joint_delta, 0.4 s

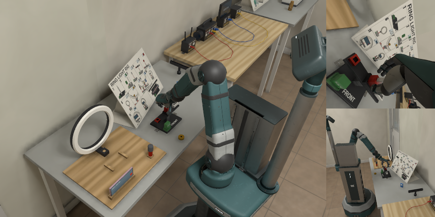R joints 108 18 126 -9 -38, -110 -487 107, -42 -9 -90, 19 -98 1, 38, tips 15 20 124, 21 73 125, 4 73 125. Torso joints 519. Base. Camera 753 385 1148, -53 -55 -65, -74 68 3

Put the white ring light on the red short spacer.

R465416498585518499t500500500i500500500m500500500 B500500500
